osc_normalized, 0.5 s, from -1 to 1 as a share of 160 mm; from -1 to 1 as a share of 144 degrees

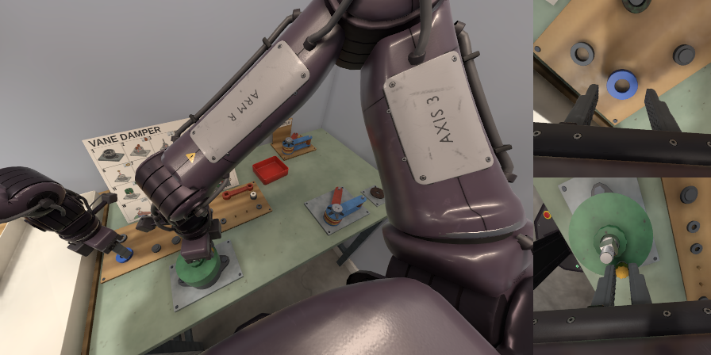R 351 20 120, 0 0 -100, 96 -27 0, 16. L 503 272 44, 0 -1 -100, -70 -72 1, 57. Base. Camera 128 -32 572, 62 -30 -72, -44 -90 0

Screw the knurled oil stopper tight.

[0.001, -0.001, -0.004, -0.002, -0.002, -0.436, 1.00, 0.000, 0.000, 0.000, 0.000, 0.000, 0.000, -0.04, 0.000, 0.000, 0.000]
